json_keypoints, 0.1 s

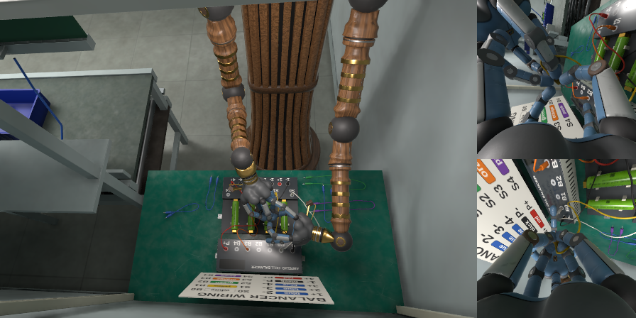R 680 -82 273, 59 31 -75, -50 87 -4, 5, tips 0 -11 178, 10 -2 181, 0 14 179, -15 2 181. L 697 -71 260, -27 -94 -19, -78 33 -53, 19, tips 0 21 161, 115 0 177, -1 -17 162, -116 0 177. Base. Camera 934 -63 1466, -39 -11 -92, -4 99 -10
{"right": {"points": [609.5, -118.6, 362.6, 686.0, -92.6, 273.0, 673.5, -71.0, 272.1], "thumb": [0.0, -11.1, 178.2], "index": [9.9, -2.3, 180.8], "middle": [0.4, 13.5, 179.1], "ring": [-14.9, 1.6, 180.7]}, "left": {"points": [730.0, 42.3, 282.4, 682.4, -64.6, 249.4, 712.5, -77.4, 270.0], "thumb": [0.0, 21.5, 161.2], "index": [115.4, -0.2, 177.0], "middle": [-0.9, -16.8, 161.7], "ring": [-115.8, 0.0, 177.3]}, "base": [0.0, 0.0, 0.000]}

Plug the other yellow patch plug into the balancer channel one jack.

{"right": {"points": [609.5, -118.8, 362.7, 684.9, -90.8, 273.0, 674.9, -73.5, 272.3], "thumb": [0.0, 0.8, 172.2], "index": [-12.1, -0.4, 166.8], "middle": [0.3, -5.5, 168.1], "ring": [8.1, 0.2, 167.7]}, "left": {"points": [735.9, 62.8, 294.2, 688.9, -44.2, 261.5, 717.8, -56.5, 281.2], "thumb": [0.0, 19.0, 161.1], "index": [122.4, -0.2, 173.5], "middle": [-0.8, -17.7, 161.1], "ring": [-122.8, 0.0, 173.7]}}
